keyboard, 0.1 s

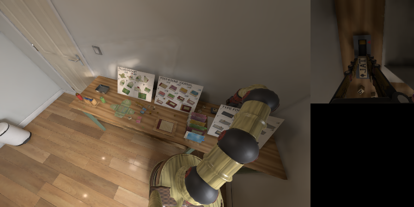R 669 865 543, 3 100 9, -30 9 -95, 29. Base. Camera 928, 0 81 58, 100 0 0

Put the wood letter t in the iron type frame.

> f2 x4
